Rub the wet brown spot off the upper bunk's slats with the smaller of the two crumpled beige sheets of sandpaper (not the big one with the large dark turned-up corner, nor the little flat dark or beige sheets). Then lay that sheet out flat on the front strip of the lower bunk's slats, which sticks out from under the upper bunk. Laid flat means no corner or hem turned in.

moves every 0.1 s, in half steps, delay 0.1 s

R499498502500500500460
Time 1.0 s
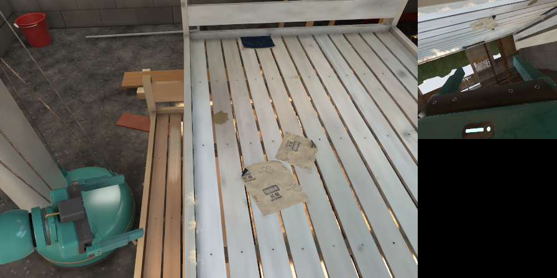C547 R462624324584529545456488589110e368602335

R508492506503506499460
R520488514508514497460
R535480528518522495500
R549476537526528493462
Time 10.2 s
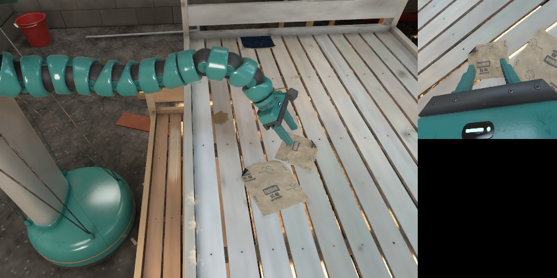C547 R560659401560577476463500407055e466617422

hold
R504516500
R512534497
R515546496
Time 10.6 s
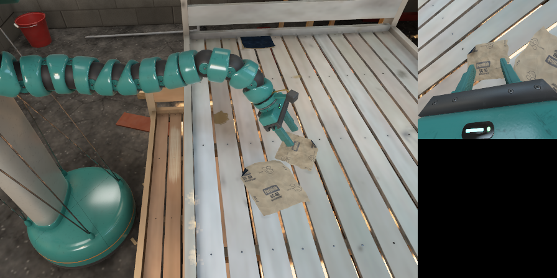C547 R561663400560577476463500407055e467617422

R514548498
R506542501
R502530501
hold
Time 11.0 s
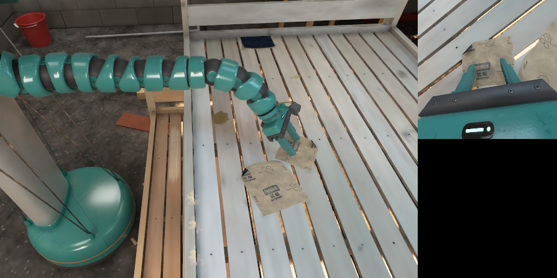C547 R564672400560577476463500407055e470617420

R496504503
R496502503
hold
hold
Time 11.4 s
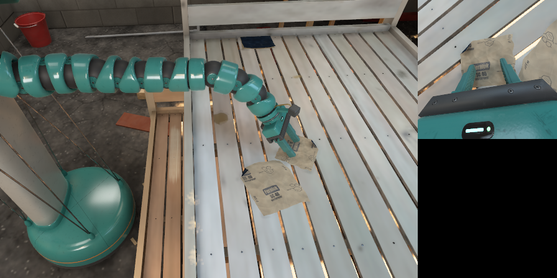C547 R564672400560576476463500407055e470617420

R488502510499494502500
R479502521500488504500e489490517
R467502535501478507500e481474522
R457502543500472509500
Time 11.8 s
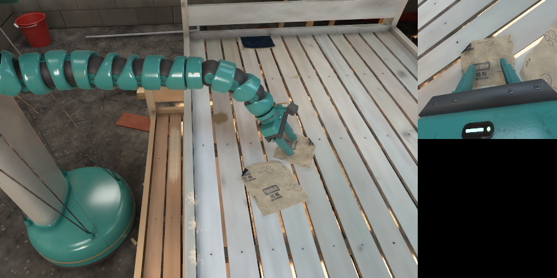C547 R561672403560578481471500404055e467614423

R446502547500468509500e464472520
R439502544500466509500e456484517
R434504535499464511500e455502509
R434504526497466510500
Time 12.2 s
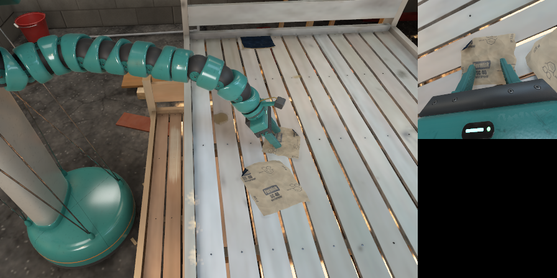C547 R549672411559581496494500400055e458610426

R450502516498476508500e470504501
R471502508499486506500
R487502500
R488502503498494504500
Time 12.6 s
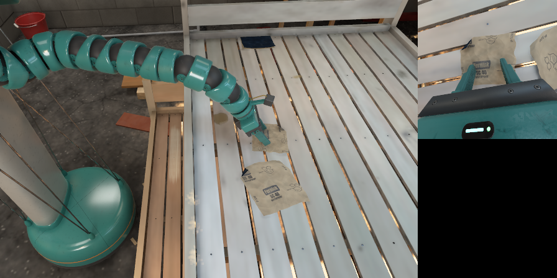C547 R543672413556583503506499400055e453610426

R488502503
R494496484499500502500
R500490469500504500500
R500488473
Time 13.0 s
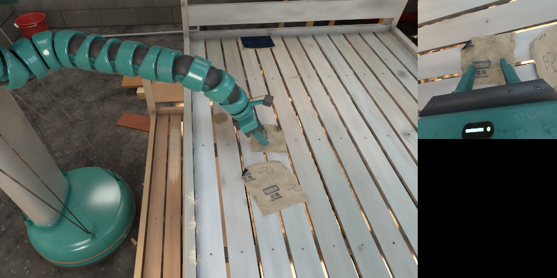C547 R542672410556583503506499400055e453609424

R490492502498496499500
R479506530499488502500
R474510534498486504500e476620472
R480506519e479654438
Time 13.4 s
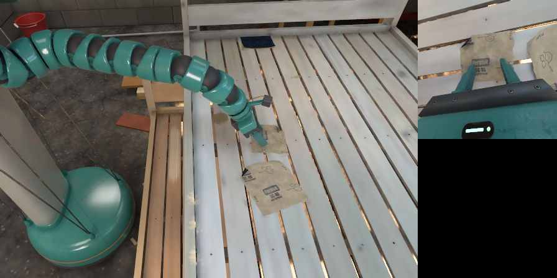C547 R540672412554584505511499401055e452609425

R478500518497488501500e476638435
R472504540498482504500e480602441
R463514549497480505500e478576454
R455512538499478506500e478556445
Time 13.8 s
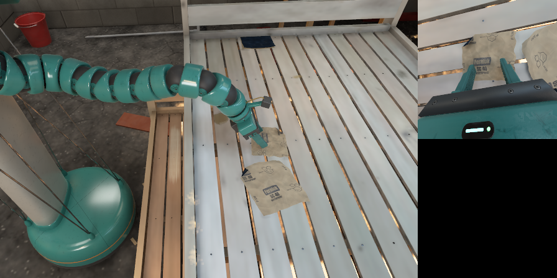C547 R538672413554584506514498401055e448628416

R452506517499476506500e482542427
R446502507501474507500e480534413
R436502509502468505500e476532404
R426502511502466505500e474532403
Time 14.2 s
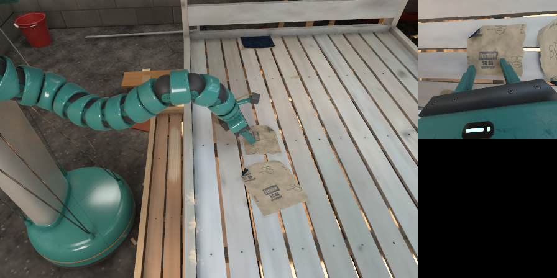C547 R527672415549586515532498405055e443635399

R423504511502470505500e475532414
R421502512501478503500
R420502514501486503500
R422502513
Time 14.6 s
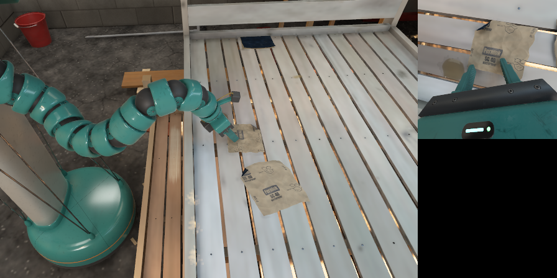C547 R514672417546586522546498411055e438639387

R432502511
R450502511
R485502513
R519502516
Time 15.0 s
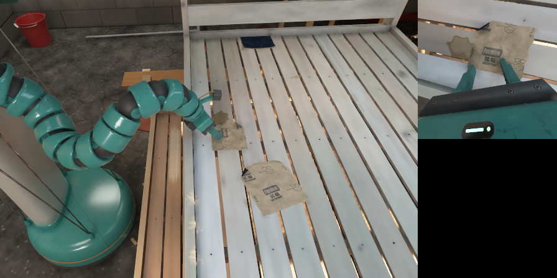C547 R502672419545586523547499412055e431640379

R550502520e546512547
R567502522e549508559
R563502522
R546502520
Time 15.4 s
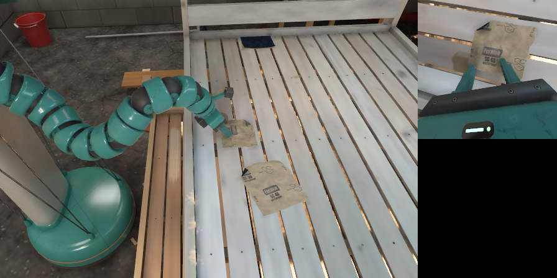C547 R512672423544587523547500412055e438641387

R523502511
hold
R504502502
hold
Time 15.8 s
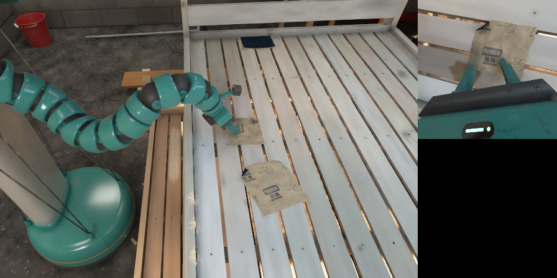C547 R516672424544587523547499412055e441640393

hold
R504486502502502501500
R506470501502504501500
R515466496501514498500
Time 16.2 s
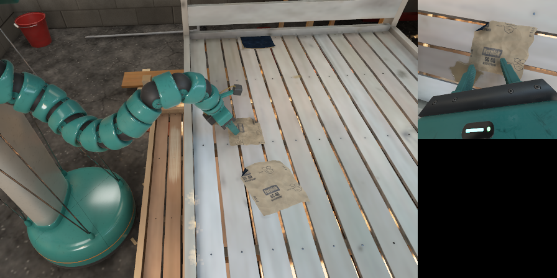C547 R517670425544587523546500411055e442638393

R523476489500524500500
R532492484500530500500
R535500484500532500500
R529510487498528499500
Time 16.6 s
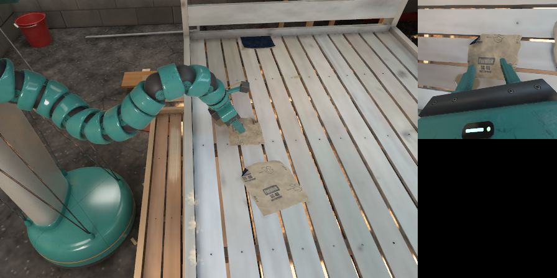C547 R523668422547587516531500405055e444636397

R521518493499522497500
R512524497
R503524499501506498500
R497514501
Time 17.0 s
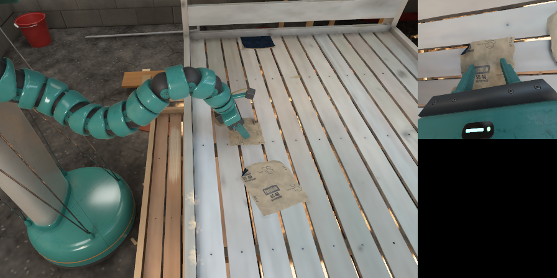C547 R527672420549586509518500402055e445638403

R497508501
hold
hold
R490508497499492502500
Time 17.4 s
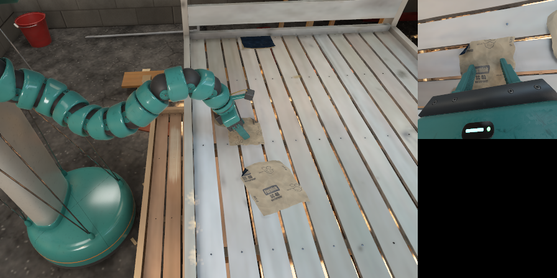C547 R527672420550586509518500402055e445638402

R478508494499484502500
R466508488499480502500
R459508484499478502500
R453508491501474503500
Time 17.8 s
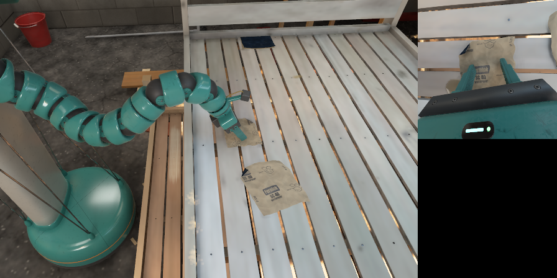C547 R522672418549586515530499405055e442640394

R447508499501474503500
R437508507499482502500
R428508511
R432508511498496504500
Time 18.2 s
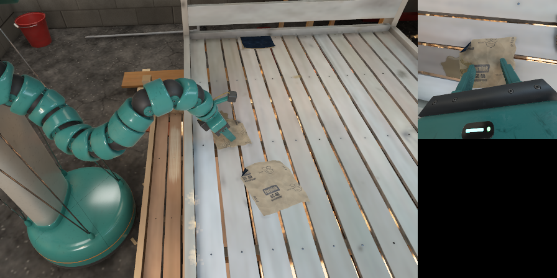C547 R510672418547586521541499409055e435642384

R452508512
R486508515
R515508519500498504500
R545508522
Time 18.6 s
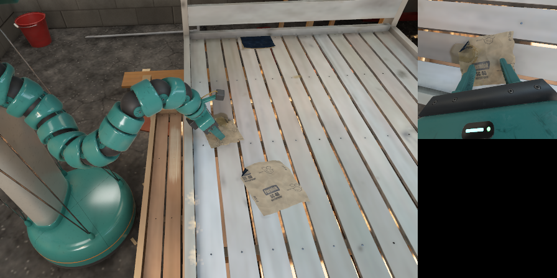C547 R506672421546586521542500409055e434642383

R565508523
R563508522
R548508517
R527508509
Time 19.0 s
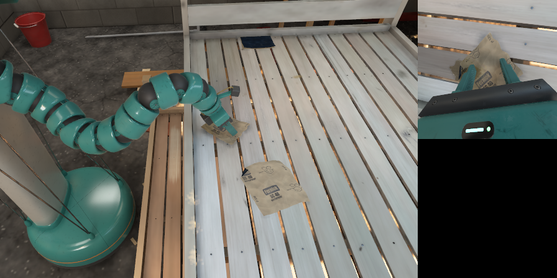C547 R516672424545587521542500409055e441641392

R512508508
hold
hold
hold
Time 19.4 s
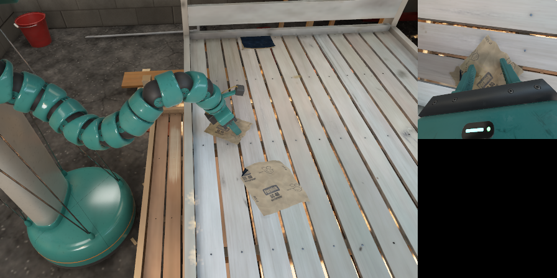C547 R518672425545587521542500409055e443640395

R500510504
R500514504
R496514509498506499500
R489514513498510499500
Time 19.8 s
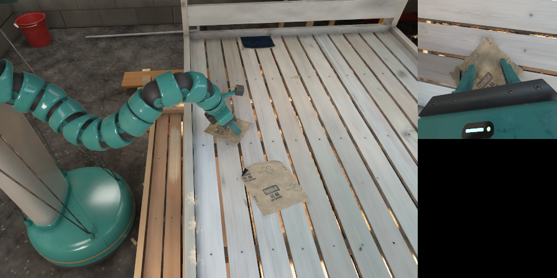C547 R518672425546586520541499409054e442641395

R477514515500512500500
R464514518499510502500
R465514516499510502500
R477514515498512504500
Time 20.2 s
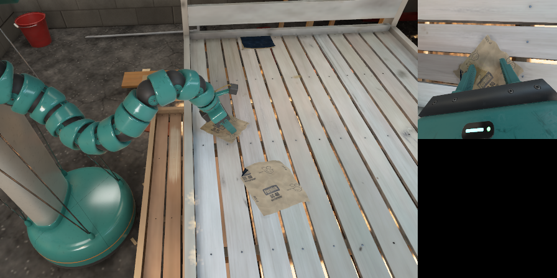C547 R514672427549586517533499406054e440642394

R512514517498512504500
R543514521498510504500
R555514520499512502500
R543514517499512502500
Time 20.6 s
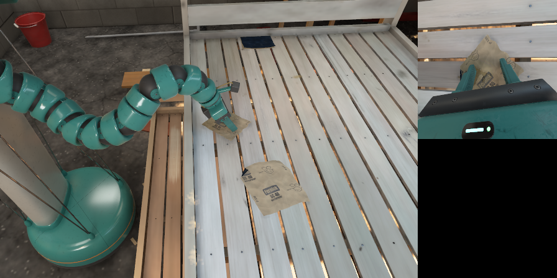C547 R518672429549586513526500403054e441641399

R524514514498512499500
R507512512498514499500
R489514514498514499500
R471514515500512500500
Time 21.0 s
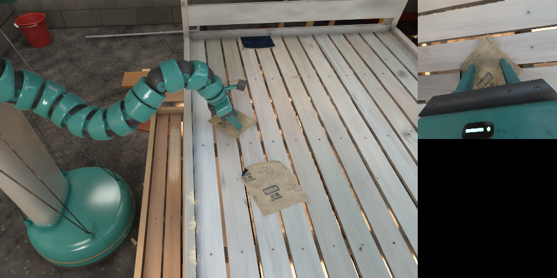C547 R521672431550586507515499401054e443640407

R456512517499512502500
R448514515498512504500e476508486
R456514512498512504500e482504491
R467514513500510504500
